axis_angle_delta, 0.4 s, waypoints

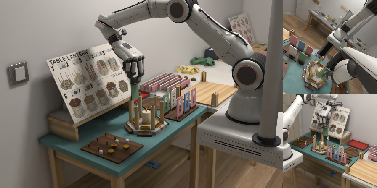R 609 11 228, -3 0 -100, -100 -1 3, 0, tips 22 55 177, 34 75 178, 9 76 178, -14 58 84, -30 57 77. Base. Camera -338 1160 720, 58 -73 -35, -79 -61 -3

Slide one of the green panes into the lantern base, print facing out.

position: 0.0 -0.1 -6.2; rotation: 0.09 0.79 0.60 0.8; thumb: 0.1 1.0 -0.3; index: -0.1 -0.5 -0.2; middle: 0.0 -0.5 -0.2; ring: 0.0 0.0 0.0; little: 0.1 0.0 0.1
base: 0.0 0.0 0.0
